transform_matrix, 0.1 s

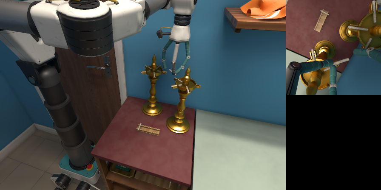R 572 176 315, -2 2 -100, 7 100 1, 34, tips 0 -7 200, 48 28 199, -8 4 201. Camera 619 -445 638, -24 76 -60, 95 30 -1
matrix: -0.997 0.074 -0.018 0.572 0.073 0.997 0.016 0.176 0.019 0.015 -1.000 0.315; gripper: 0.034; thumb: 0.000 -0.007 0.200; index: 0.048 0.028 0.199; middle: -0.008 0.004 0.201

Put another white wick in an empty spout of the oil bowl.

matrix: -0.752 0.659 0.001 0.612 0.659 0.752 0.014 0.196 0.009 0.011 -1.000 0.322; gripper: 0.020; thumb: 0.000 -0.002 0.198; middle: -0.003 -0.003 0.199
